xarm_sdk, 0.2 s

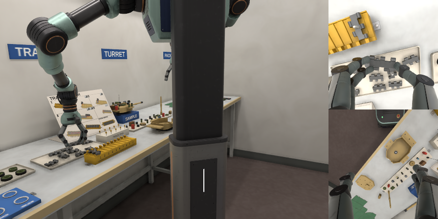R 607 -126 338, 0 0 -100, 0 100 0, 126, tips 0 -75 146, 12 74 147, -12 74 147. L 202 493 90, -1 -1 -100, -45 89 0, 47, tips 0 32 145, 12 -36 146, -12 -28 146. Base. Camera -902 309 441, 96 -22 -20, -23 -97 -3
right.set_servo_cartesian([607.4, -126.1, 338.2, -179.9, -0.1, 180.0])
right.set_gripper_position(850)
right.move_thumb(0.0, -74.9, 145.6)
right.move_index(11.5, 73.6, 146.7)
right.move_middle(-11.5, 73.6, 146.7)
left.set_servo_cartesian([201.9, 492.7, 89.5, -179.9, -0.7, -153.5])
left.set_gripper_position(314)
left.move_thumb(0.0, 31.8, 144.8)
left.move_index(11.5, -35.7, 146.4)
left.move_middle(-11.5, -27.9, 145.9)
base.move(0.0, 0.0, 0.0)

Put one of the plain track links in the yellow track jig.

right.set_servo_cartesian([607.8, -126.3, 337.8, -180.0, -0.1, 180.0])
left.set_servo_cartesian([195.2, 451.1, 89.3, -179.3, -1.2, -178.3])
left.set_gripper_position(214)
left.move_thumb(0.0, 21.4, 142.5)
left.move_index(11.5, -21.7, 144.2)
left.move_middle(-11.5, -26.3, 145.7)
